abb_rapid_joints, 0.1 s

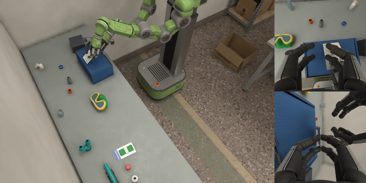R joints -22 -1 54 77 11 -77 35, 688 1 189, 90 18 -40, 41 1 91, 0, tips 18 -5 146, 18 7 146, -18 7 146, -18 -4 145. L joints -13 47 58 17 34 -113 134, 744 60 231, 48 -5 -87, -10 -100 0, 28, tips 18 22 147, 18 -22 147, -18 -22 147, -18 22 147. Torso joints 536. Base. Camera 1032 1111 1378, -29 -45 -84, -85 53 1
T_ROB_R: MoveAbsJ [-21.9,-0.8,54.1,77.0,10.8,-76.5,34.7], vmax, fine, tool0;
T_ROB_R: g_MoveTo 0.0;
T_ROB_R: Set_thumb [18.2,-4.5,145.6];
T_ROB_R: Set_index [18.4,6.8,145.8];
T_ROB_R: Set_middle [-18.4,7.1,146.3];
T_ROB_R: Set_ring [-18.4,-4.4,145.0];
T_ROB_L: MoveAbsJ [-13.2,46.6,57.6,17.5,33.6,-113.2,133.6], vmax, fine, tool0;
T_ROB_L: g_MoveTo 27.9;
T_ROB_L: Set_thumb [18.3,21.7,146.7];
T_ROB_L: Set_index [18.4,-22.2,146.5];
T_ROB_L: Set_middle [-18.4,-21.9,146.5];
T_ROB_L: Set_ring [-18.4,22.4,146.6];
Set_torso [535.9];
Set_base [0.0,0.0,0.0];

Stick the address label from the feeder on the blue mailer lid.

T_ROB_R: MoveAbsJ [-22.3,-4.0,53.1,79.2,9.3,-74.0,34.6], vmax, fine, tool0;
T_ROB_R: Set_thumb [18.2,5.3,140.3];
T_ROB_R: Set_index [18.4,-8.0,138.3];
T_ROB_R: Set_middle [-18.4,-8.9,138.4];
T_ROB_R: Set_ring [-18.4,7.7,139.0];
T_ROB_L: MoveAbsJ [-17.0,58.2,41.9,15.0,31.3,-110.5,136.0], vmax, fine, tool0;
T_ROB_L: g_MoveTo 27.6;
T_ROB_L: Set_thumb [18.3,21.4,146.1];
T_ROB_L: Set_index [18.4,-21.9,146.4];
T_ROB_L: Set_middle [-18.4,-22.4,147.2];
T_ROB_L: Set_ring [-18.4,22.3,146.9];
Set_torso [534.9];
Set_base [0.0,-0.1,0.0];
